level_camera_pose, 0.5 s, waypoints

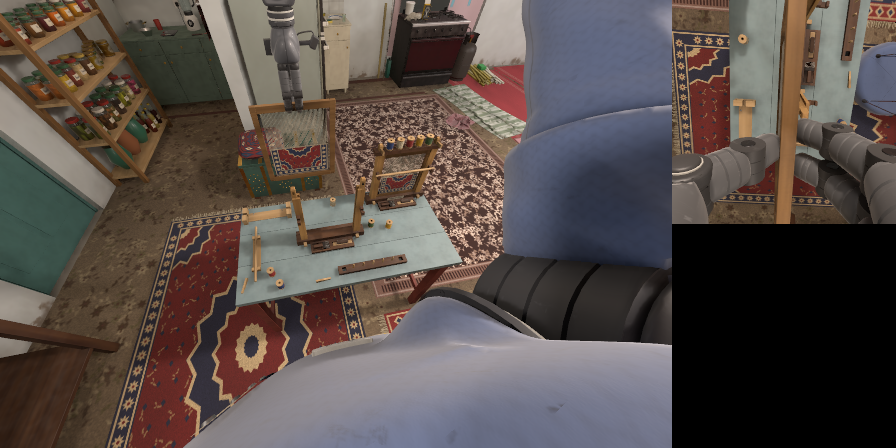R -128 326 684, -1 100 -2, 20 -2 -98, 6, tips 0 -12 176, 15 16 178, -15 16 178. Base. Head -23 53. Camera 995, 0 81 59, 100 0 0
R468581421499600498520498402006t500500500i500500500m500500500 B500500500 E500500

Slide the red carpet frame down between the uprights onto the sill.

R486574413500600497520497402000t500522489i500480491m500482492
